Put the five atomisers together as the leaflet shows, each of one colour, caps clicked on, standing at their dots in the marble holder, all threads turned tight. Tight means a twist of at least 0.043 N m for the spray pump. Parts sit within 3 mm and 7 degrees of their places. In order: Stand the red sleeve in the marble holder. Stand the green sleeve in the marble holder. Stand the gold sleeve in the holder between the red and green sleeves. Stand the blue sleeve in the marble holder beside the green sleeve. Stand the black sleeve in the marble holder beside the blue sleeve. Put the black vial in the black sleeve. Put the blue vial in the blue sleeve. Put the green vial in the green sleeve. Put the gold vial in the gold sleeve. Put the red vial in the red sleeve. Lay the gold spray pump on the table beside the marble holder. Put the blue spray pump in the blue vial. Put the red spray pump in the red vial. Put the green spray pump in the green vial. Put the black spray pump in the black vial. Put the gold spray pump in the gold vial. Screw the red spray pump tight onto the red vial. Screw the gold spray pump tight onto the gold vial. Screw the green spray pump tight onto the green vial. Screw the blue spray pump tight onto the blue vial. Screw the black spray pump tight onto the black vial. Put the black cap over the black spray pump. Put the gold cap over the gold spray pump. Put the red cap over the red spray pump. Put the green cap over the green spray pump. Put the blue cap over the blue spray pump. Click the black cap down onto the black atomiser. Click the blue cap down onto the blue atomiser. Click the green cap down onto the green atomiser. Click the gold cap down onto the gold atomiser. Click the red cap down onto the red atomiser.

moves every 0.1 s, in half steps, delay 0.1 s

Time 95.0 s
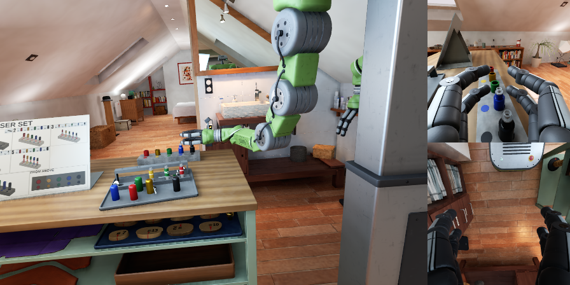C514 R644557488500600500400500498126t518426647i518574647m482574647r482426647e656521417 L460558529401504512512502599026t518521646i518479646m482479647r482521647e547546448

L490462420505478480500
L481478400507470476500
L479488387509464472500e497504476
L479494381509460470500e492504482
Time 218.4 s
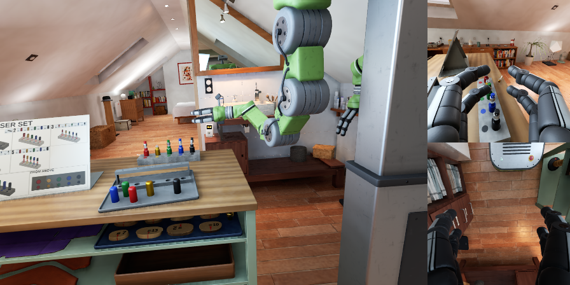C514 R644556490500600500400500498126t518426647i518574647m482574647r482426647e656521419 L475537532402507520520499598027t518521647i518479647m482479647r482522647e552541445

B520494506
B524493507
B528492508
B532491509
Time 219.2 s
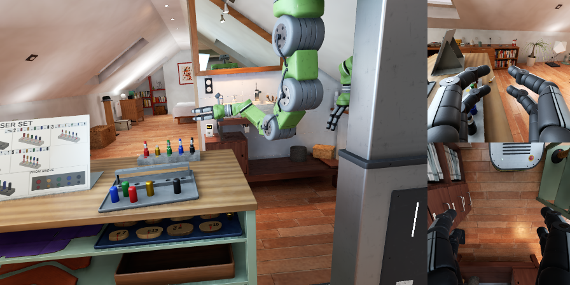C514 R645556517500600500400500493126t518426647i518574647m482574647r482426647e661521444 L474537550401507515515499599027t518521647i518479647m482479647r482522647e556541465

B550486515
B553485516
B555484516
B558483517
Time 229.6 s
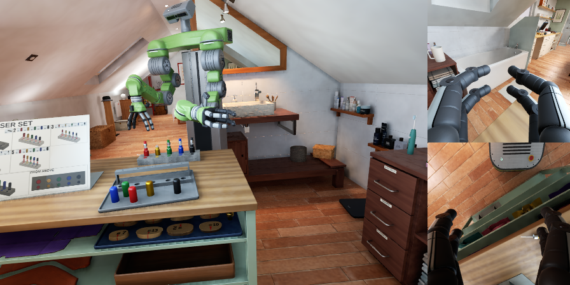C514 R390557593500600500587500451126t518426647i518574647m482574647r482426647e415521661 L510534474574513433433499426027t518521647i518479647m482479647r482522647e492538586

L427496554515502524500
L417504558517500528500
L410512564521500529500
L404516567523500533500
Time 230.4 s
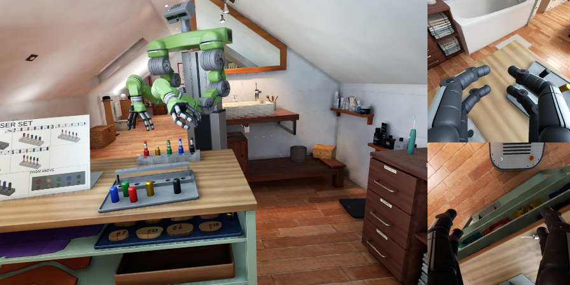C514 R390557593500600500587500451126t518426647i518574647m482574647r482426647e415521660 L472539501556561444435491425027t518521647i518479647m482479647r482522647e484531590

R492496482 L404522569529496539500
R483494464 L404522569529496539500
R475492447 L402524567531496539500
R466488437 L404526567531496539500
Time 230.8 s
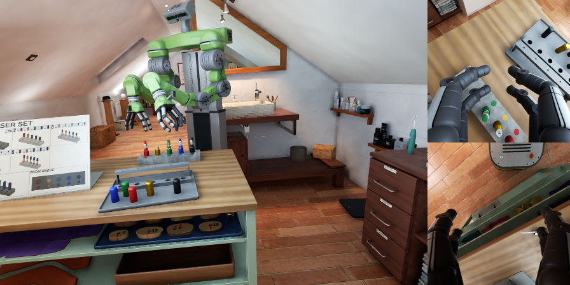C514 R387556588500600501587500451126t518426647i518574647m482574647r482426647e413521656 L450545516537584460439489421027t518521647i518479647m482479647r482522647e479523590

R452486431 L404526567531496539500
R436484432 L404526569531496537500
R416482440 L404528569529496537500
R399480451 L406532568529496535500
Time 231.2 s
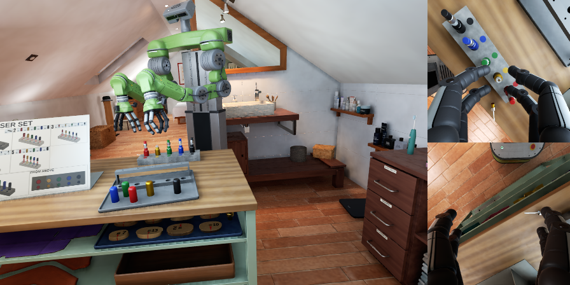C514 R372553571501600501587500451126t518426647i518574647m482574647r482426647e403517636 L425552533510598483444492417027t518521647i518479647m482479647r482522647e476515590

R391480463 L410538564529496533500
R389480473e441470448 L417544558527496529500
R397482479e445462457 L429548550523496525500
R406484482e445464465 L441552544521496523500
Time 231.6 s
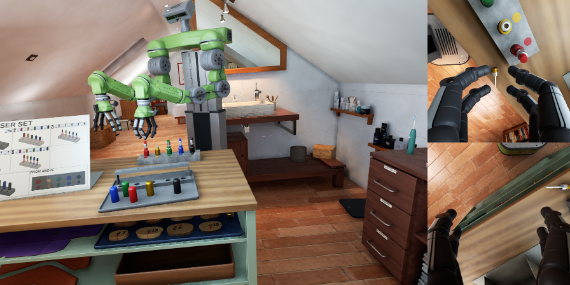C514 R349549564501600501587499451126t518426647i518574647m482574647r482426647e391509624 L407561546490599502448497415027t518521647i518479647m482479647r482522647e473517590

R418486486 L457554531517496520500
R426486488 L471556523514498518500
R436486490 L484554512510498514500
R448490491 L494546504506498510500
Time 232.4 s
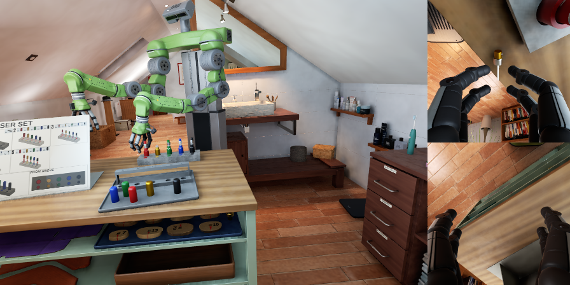C514 R328546560501600500587500451126t518426647i518574647m482574647r482426647e377503616 L398577552476596513450500413027t518521647i518479647m482479647r482522647e474525590

hold
hold
R504498502 L504500498
R506498502
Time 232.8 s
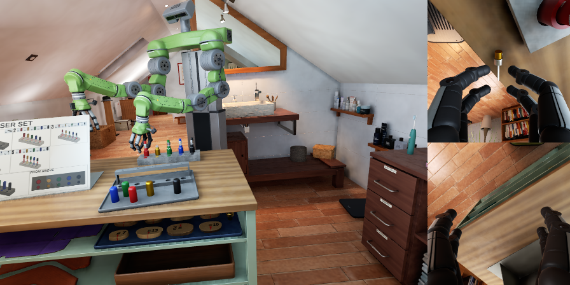C514 R328546560500600500587500451126t518426647i518574647m482574647r482426647e378503617 L399577551476596514450500413027t518521647i518479647m482479647r482522647e474525590

hold
hold
hold
L502502504500498500500
L502508506
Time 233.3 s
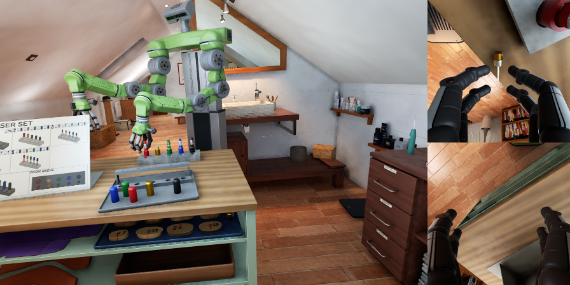C514 R329546560500600500587500451126t518426647i518574647m482574647r482426647e378503617 L399577551476596514450500413027t518521647i518479647m482479647r482522647e475525590

L502516504500498502500
L502522502
L502524502
L502520500
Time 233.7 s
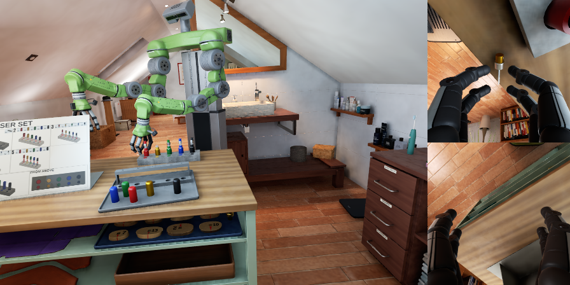C514 R328546560500600500587500451126t518426647i518574647m482574647r482426647e378503617 L399580552476596513451500413027t518521647i518479647m482479647r482522647e475527591

L502512500
hold
hold
hold
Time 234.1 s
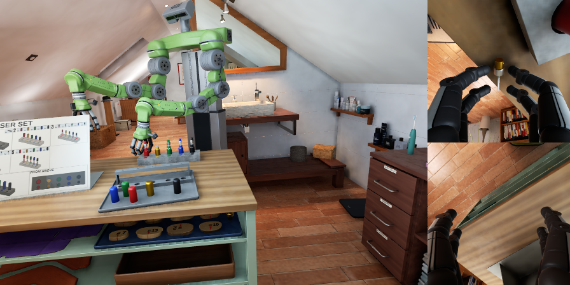C514 R328546560500600500587500451126t518426647i518574647m482574647r482426647e378503617 L399583552476596513451500413027t518521647i518479647m482479647r482522647e475528591

hold
Lt500493500i500509500
Li500511499
Li500511499
Li500512497
Lt500497499i500513497
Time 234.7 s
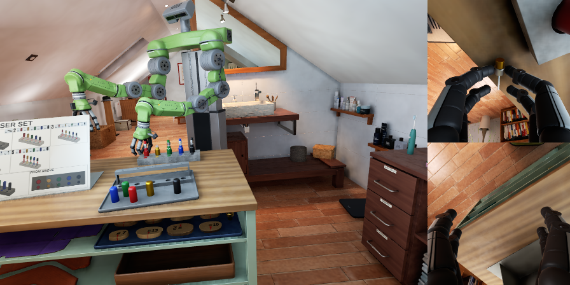C514 R328546560500600500587500451126t518426647i518574647m482574647r482426647e378503617 L399583552476596513451500413014t518516647i518487647m482479647r482522647e475528591

L502500502t500495498i500512496
Lt500492497
Lt500489496
Lt500487495
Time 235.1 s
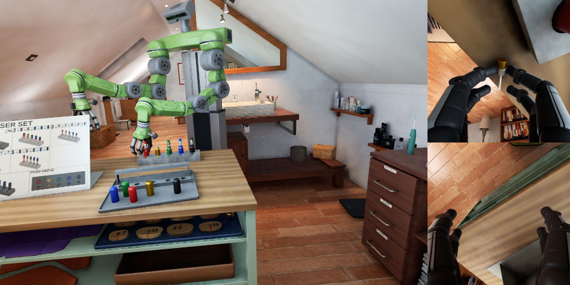C514 R328546560500600500587500451126t518426647i518574647m482574647r482426647e378503617 L399583552476596513451500413012t518518647i518490647m482479647r482522647e475528591

Lt500485494
hold
hold
L502482502
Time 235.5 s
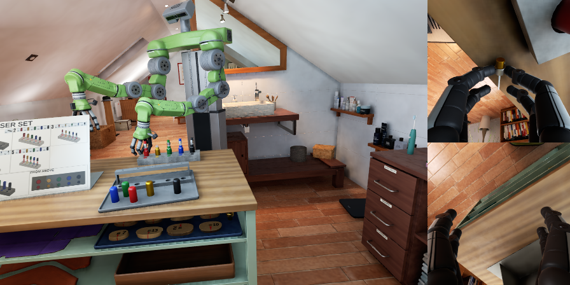C514 R328546560500600500587500451126t518426647i518574647m482574647r482426647e378503617 L399583552476596513451500413011t518514646i518487647m482479647r482522647e475528591

L504464502498500500500
L506454500488506498500
L510456500476512497500
L518458496462518493500
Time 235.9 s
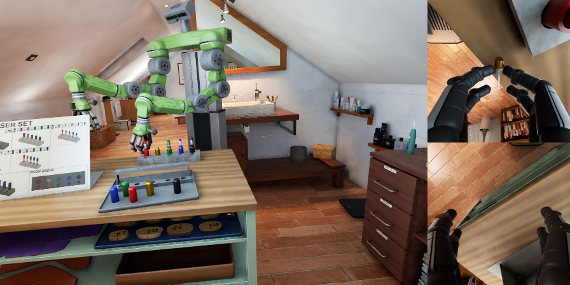C514 R328546560500600500587500451126t518426647i518574647m482574647r482426647e378503617 L399577552476597510450497414011t518513646i518486648m482479647r482522647e476526592

L526462493452522489500
L530466491446524485500
L530472489446526481500
L530476487445526477500
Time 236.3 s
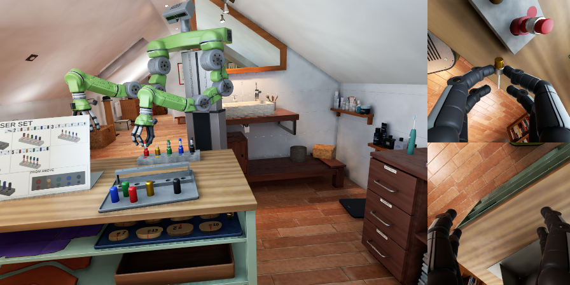C514 R328546560500600500587500451126t518426647i518574647m482574647r482426647e378503617 L405568549484596475434471431011t518513646i518486648m482479647r482522647e481529601

L530478487447524473500
L530478485449522471500
L532480483449520469500
L532480481449518465500
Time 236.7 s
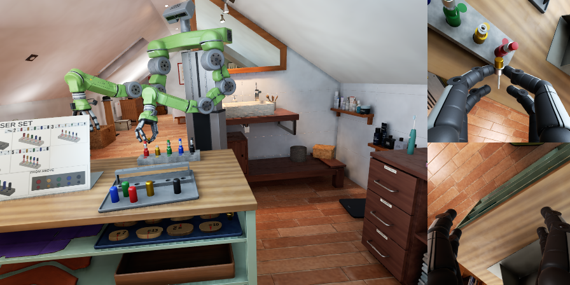C514 R328546560500600500587500451126t518426647i518574647m482574647r482426647e378503617 L410564545493584446418464455011t518513646i518486648m482479647r482522647e485532605

L533480479449516463500
L535478477451512461500
L535478475453510459500
L537478473455508459500
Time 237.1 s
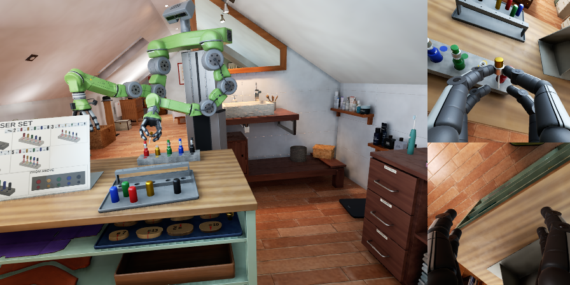C514 R328546560500600500587500451126t518426647i518574647m482574647r482426647e378503617 L418559540504559419406476477011t518513646i518486648m482479647r482522647e489536608

L537484473459504463500
L529500479471502473500
L520516487482500482500
L510514494492500492500
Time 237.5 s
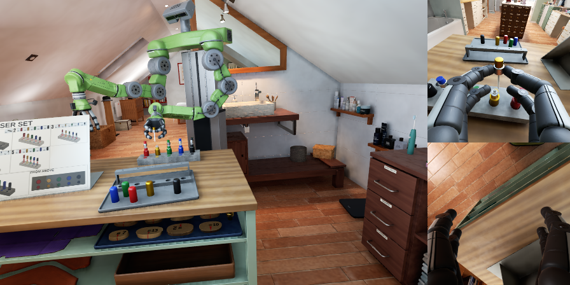C514 R328546560500600500587500451126t518426647i518574647m482574647r482426647e378503617 L425555534512532406401497486011t518513646i518486648m482479647r482522647e492539609

hold
L502500502500500500500
hold
hold
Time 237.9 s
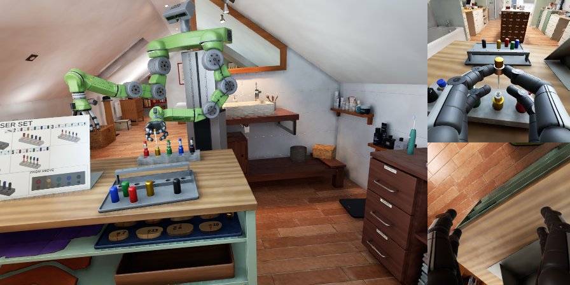C514 R328546560500600500587500451126t518426647i518574647m482574647r482426647e378503617 L426557533514528405401500486011t518513646i518486648m482479647r482522647e493540609

L502498500
L502502502
L502508506
L502512508
L502512506
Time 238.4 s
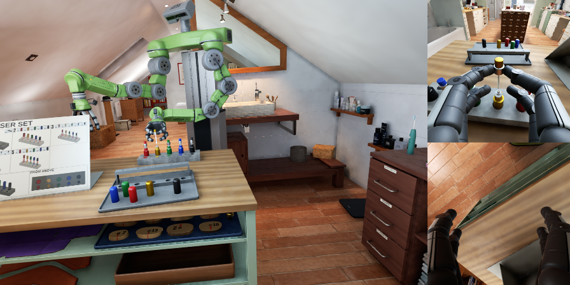C514 R328546560500600500587500451126t518426647i518574647m482574647r482426647e378503617 L426558533514528405401500486011t518513646i518486648m482479647r482522647e493540609

L500520502
L500534500
L502542500
L504544500
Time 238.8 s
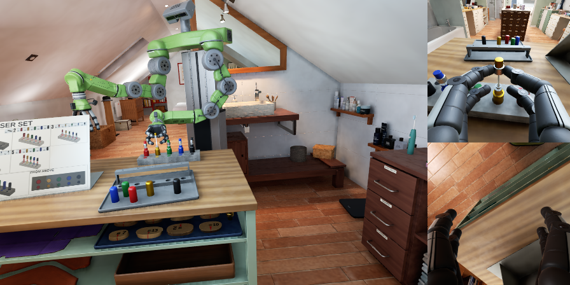C514 R328546560500600500587500451126t518426647i518574647m482574647r482426647e378503617 L425564534514528405401500486011t518513646i518486648m482479647r482522647e492541609

L502534500
L502522502
L502510502
hold
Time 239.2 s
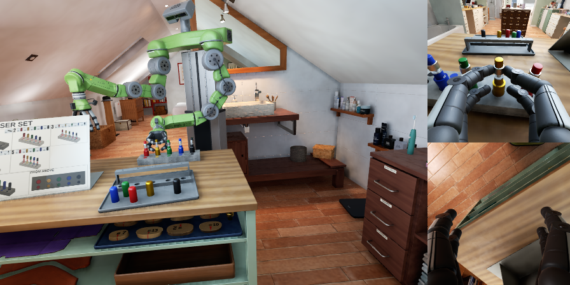C514 R328546560500600500587500451126t518426647i518574647m482574647r482426647e378503617 L425571534514527405401500486011t518513646i518486648m482479647r482522647e492542609

hold
hold
R522498493498480500500t500505500i500495500m500495500r500505500 Lt500501501i500507498
R542498485498458500500t500511500i500489500m500489500r500511500 Lt500501500i500501500
R554498481498446500500t500512500i500489500m500489500r500511500 Li500499500m500499500r500501500
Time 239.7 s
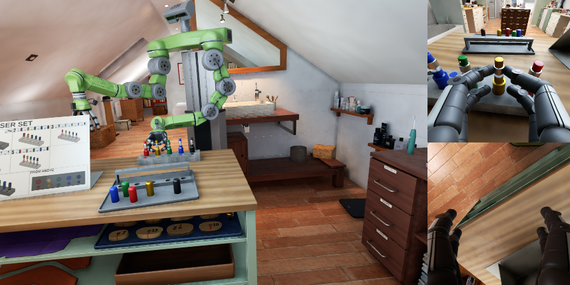C514 R331546559500600499592499461126t518429647i518571647m482571647r482429647e380503617 L425571534514528405401500486012t518515647i518486648m482479647r482522647e492542609

R557498479496440500500t500510499i500489499m500489499r500511499 Lt500500499i500498500m500498500r500502500
R559498478496434500500t500507500i500489500m500489500r500511500 Lt500501499i500497500m500497500r500503500
R555498479496434500500t500505500i500489500m500489500r500511500 Lt500502500i500497500m500496500r500504500
R554500481496436500500t500505500i500488500m500488500r500512500 Lt500506500i500492499m500496500r500504500
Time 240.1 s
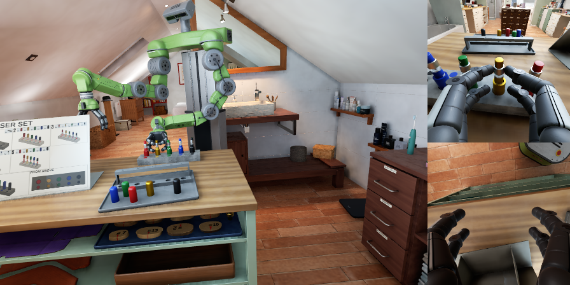C514 R343546554501600497600499506098t518442647i518556647m482556647r482444647e386503617 L426571534514528405401500486016t518516646i518484648m482477647r482524647e492542609

R552500481494436502500t500506500i500489500m500489500r500511500 Lm500498500r500501500
R552500481494434502500t500507500i500489500m500489500r500511500 Lt500505500i500495499m500501500r500499500
R550498483496436502500t500508500i500488500m500488500r500512500 Lm500503500r500497500
R550498483496436502500t500509500i500488500m500488500r500512500 Lr500497500
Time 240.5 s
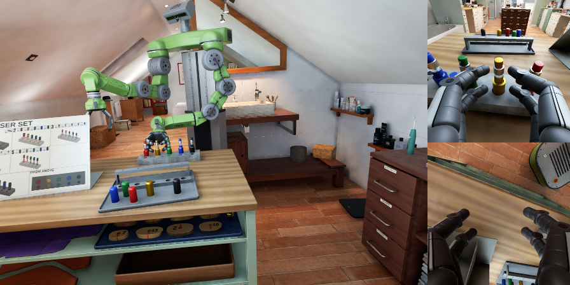C514 R353546550501600494588502548080t518448647i518545647m482545647r482455647e390503618 L425571534514528405401500486028t518521646i518477647m482475647r482526647e492542609

R548498483494436504500t500509500i500488500m500488500r500512500
R546500485494436504500t500509500i500488500m500488500r500512500
R546498485494436504500t500510500i500488500m500488500r500512500
R548500485496434504500t500512500i500488500m500488500r500512500e514512496 Le500498500
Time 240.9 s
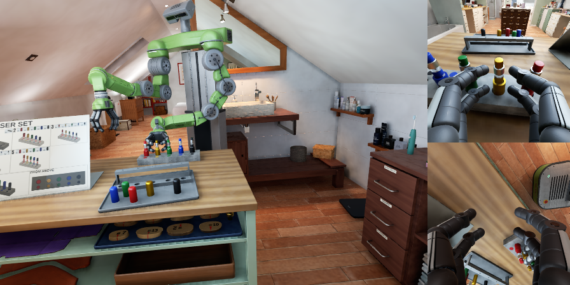C514 R363546546502600492555506583056t518459647i518531647m482531647r482469647e395503618 L426571534514528405401500486030t518522646i518477647m482477647r482523647e492542609

R546498483494434504500t500512500i500494500m500494500r500506500
R546498483494436504500t500512500i500495500m500495500r500505500
R546498483494436506500t500506500e516510496 L500496504e498498500
R548500483494436506500t500510497i500483494m500483494r500517494 L498482516
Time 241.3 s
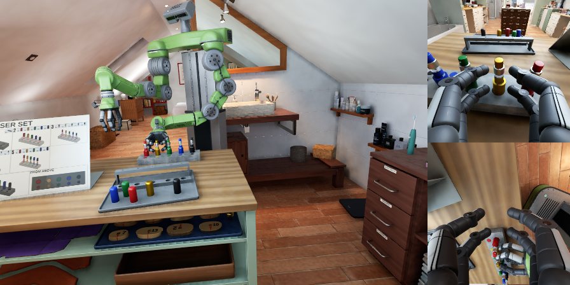C514 R373546542503599489508511599031t518473647i518521647m482521647r482479647e398504618 L426571534514528405401500486030t518522646i518477647m482477647r482523647e492542609

R546500485494436506500t500502500i500499500m500499500r500501500 L495468528496500500500
R546498485492436508500t500504499i500495498m500495498r500505498 L475468529486504498500
R548498485492436508500t500501501i500508502m500508502r500492502 L455480525474508497500
R546498483494436508500 L444498519468510497500
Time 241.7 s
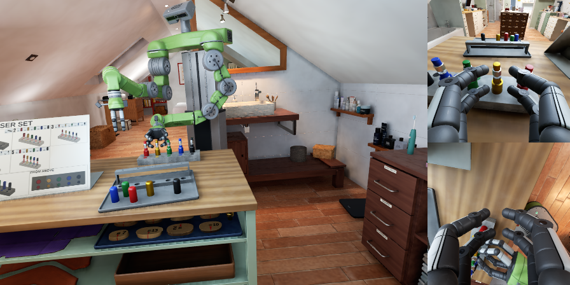C514 R384546537503599486454514588018t518480646i518514645m482514645r482486645e403505618 L421565539512521403401500488030t518522646i518477647m482477647r482523647e489541609

R546502483494436508500 L446510511468510497500
R548502481492436508500i500502501m500502501r500498501 L464514497476508499500
R550502481492436508500 L484512486488506500500
R552502483492436510500 L498506490
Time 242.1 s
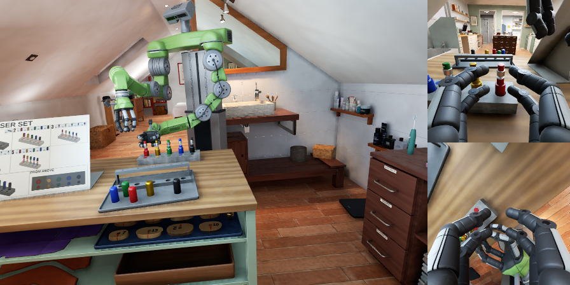C514 R393547533505599484421514560022t518481646i518519646m482519646r482481646e406504617 L412567540507501400400500493030t518523646i518477647m482477647r482523647e481543609

R556502483492436510500e518510492 L502500498e500498500
R556506481492436512500 L502500502500500500500
R554512481492438512500
R548522483492440510500
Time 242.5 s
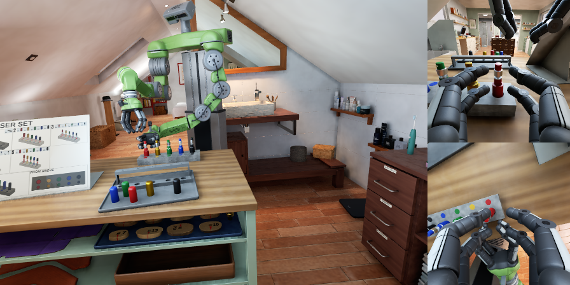C514 R406548528505598480401507509022t518481646i518519647m482519647r482481647e411506615 L411567538505500400400500495030t518523646i518477647m482477647r482523647e481543608

R540528485494446508500
R526532491496462506500
R510532498496480504500
R504520502
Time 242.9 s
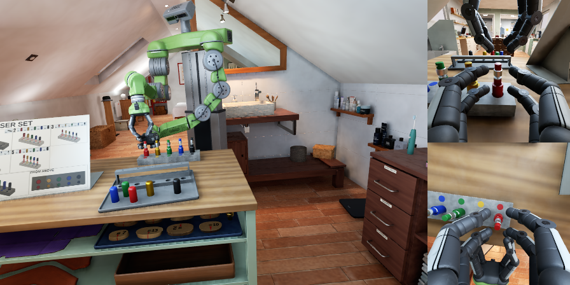C514 R412554525506598479403501477022t518481646i518519647m482519647r482481647e412507614 L411568538505500400400500495030t518523646i518477647m482477647r482523647e481543608

R502506504
hold
hold
hold
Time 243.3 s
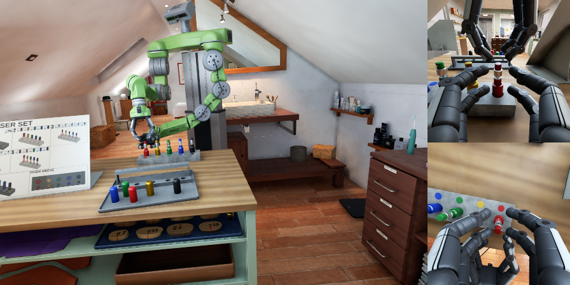C514 R413557525506597478404500474022t518481646i518519647m482519647r482481647e413509615 L411568538505500400400500495030t518523646i518477647m482477647r482523647e481543608

hold
R500498502
R498498502
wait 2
R502498502
hold
Lt500522500i500483500m500501500r500498500
Lt500535500i500476502
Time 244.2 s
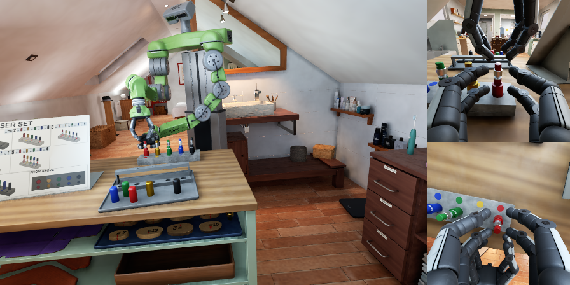C514 R413557525506597478404500474022t518481646i518519647m482519647r482481647e412509615 L411568538505500400400500495030t518523646i518477647m482477647r482523647e481543608

Lt500524502i500476501
Lt500512502i500480500m500501500
Lt500506502i500485500
Lt500509501i500488500
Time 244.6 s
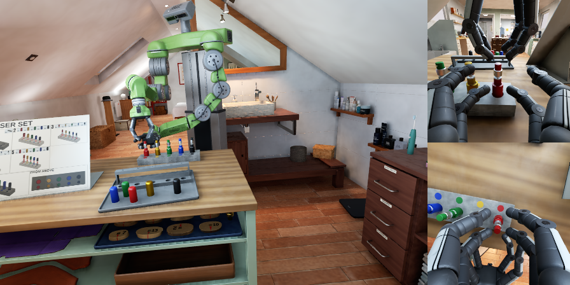C514 R413557525506597478404500474022t518481646i518519647m482519647r482481647e412509615 L411568538505500400400500495084t518552648i518452648m482478647r482521647e481543608

Lt500510500i500490500
Lt500511499i500491499
Lt500510499i500491499
Lt500510498i500492499
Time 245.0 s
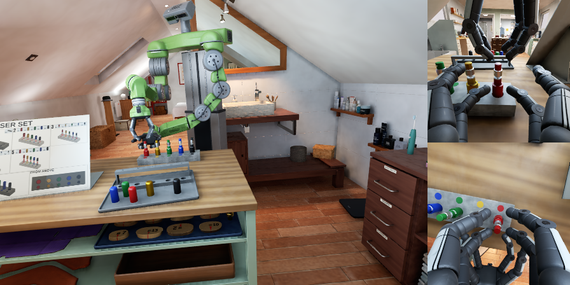C514 R413557525506597478404500474022t518481646i518519647m482519647r482481647e412509615 L411568538505500400400500495109t518563649i518438648m482479646r482521647e481543608

Lt500509498i500493499
Li500493499
hold
hold
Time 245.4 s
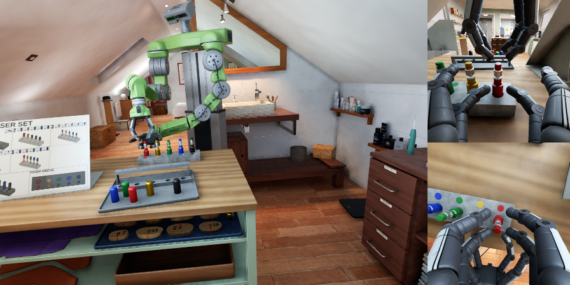C514 R413557525506597478404500474022t518481646i518519647m482519647r482481647e412509615 L411568538505500400400500495126t518575646i518427647m482479646r482521647e481543608

hold
L500498502
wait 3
Rt500511500i500489500 L502498502
hold
hold
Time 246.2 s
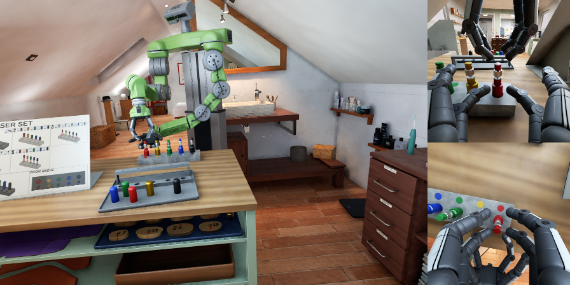C514 R413557525506597478404500474018t518483646i518518647m482519647r482481647e412509615 L411567539505500400400500495126t518576646i518426647m482479646r482521647e481543608

hold
hold
hold
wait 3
R506512502500478500500 L504500486
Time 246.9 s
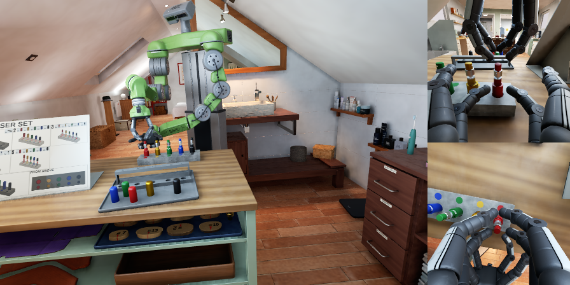C514 R413557525506597478404500474000t518492646i518508647m482519647r482481647e412509615 L411567539505500400400500495126t518576646i518426647m482479646r482521647e481543608

R510524504498454500500 L505500468498500498500
R508524504498446500500 L505500464
R506518504500452500500 L503500470
R504510504500470500500 L504498484
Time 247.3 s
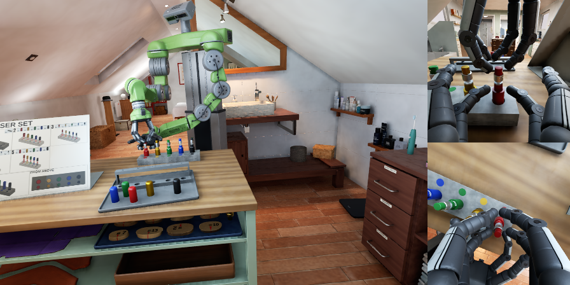C514 R414561526512597480414500449000t518492646i518508647m482519647r482481647e412509614 L412568533506499400400501494126t518576646i518426647m482479646r482521647e480543607

hold
L502498502
hold
Lm500510500r500491500
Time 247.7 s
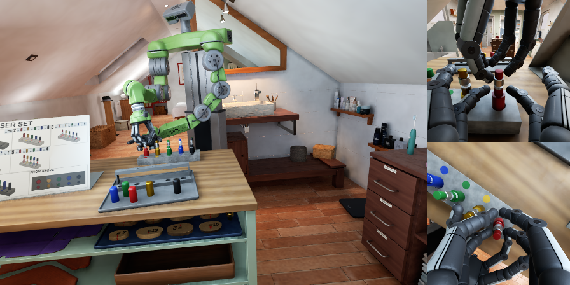C514 R415562526514597482422500438000t518492646i518508647m482519647r482481647e411509614 L412568531505499400400501495126t518576646i518426647m482479646r482521647e480543607

Lm500515498r500485498
Lm500515498r500485498
Lm500511497r500488497
Lm500517495r500482494
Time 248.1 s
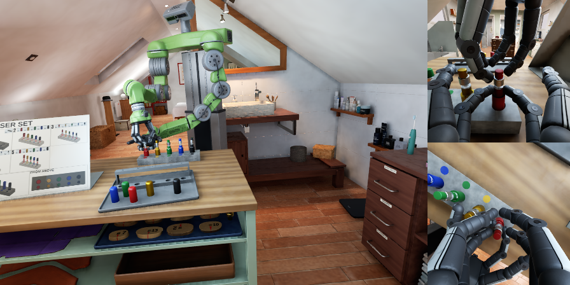C514 R415562526514597482422500438000t518492646i518508647m482519647r482481647e411509614 L412568531505499400400501495126t518576646i518426647m482487647r482513647e480543607

Lm500517494
hold
hold
hold
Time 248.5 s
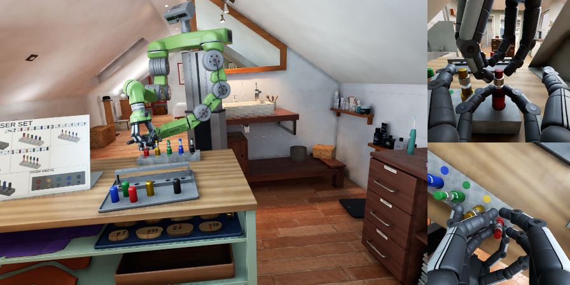C514 R415562526514597482422500438000t518492646i518508647m482519647r482481647e411509614 L412568531505499400400501495126t518576646i518426647m482487648r482513648e480543607

hold
R500506504
R500512506
hold
R502502504
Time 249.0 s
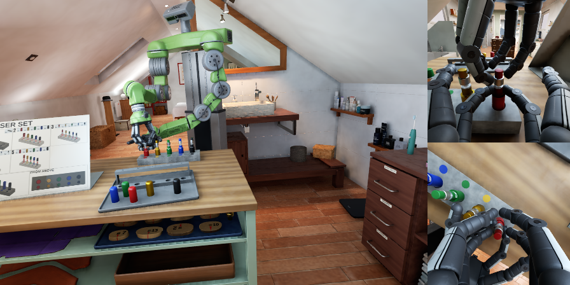C514 R415563526514597482422500438000t518492646i518508647m482519647r482481647e411510614 L412568531505499400400501495126t518576646i518426647m482487648r482513648e480543607

hold
hold
Rm500491500r500509500
Rm500485498r500515498
hold
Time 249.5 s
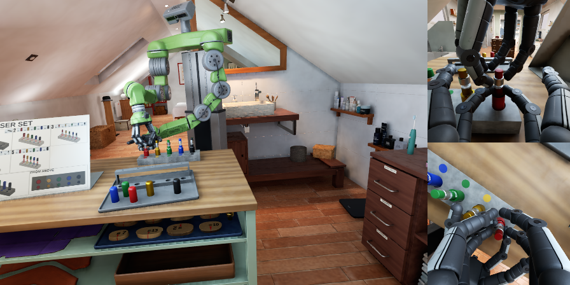C514 R415564526514597482422500438000t518492646i518508647m482516647r482484647e411510615 L412568531505499400400501495126t518576646i518426647m482487648r482513648e480543607

Rm500484495r500516495
Rm500481493r500519493
hold
Rm500482493
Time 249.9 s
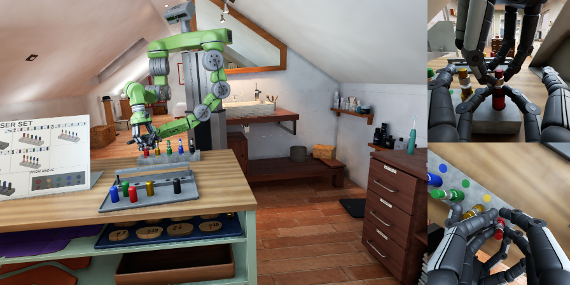C514 R415564527514597482422500438000t518492646i518508647m482514648r482486648e411510615 L412568531505499400400501495126t518576646i518426647m482487648r482513648e480543607

hold
hold
R498500498502524500500
R494500496502552500500
